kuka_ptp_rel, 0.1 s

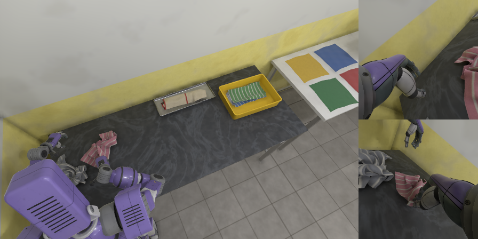R joints 43 22 -50 129 -1 -92 46, 419 -19 87, 13 3 -99, 97 18 14, 0, tips 15 39 125, 22 48 125, 3 47 125, -13 47 121. L joints 62 23 -19 86 36 -68 -3, 647 173 143, 19 -8 -98, -91 35 -21, 43, tips 15 -18 124, 21 -76 125, 4 -76 125, -13 -77 122. Torso joints 462. Base. Camera -82 -331 1308, 45 -18 -87, -37 -93 0

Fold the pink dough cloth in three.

R: GRIP(0.3)
L: PTP_REL {A1 -0.52, A2 0.02, A3 -0.44, A4 1.04, A5 -0.29, A6 -0.73, A7 0.32}
L: GRIP(43.4)
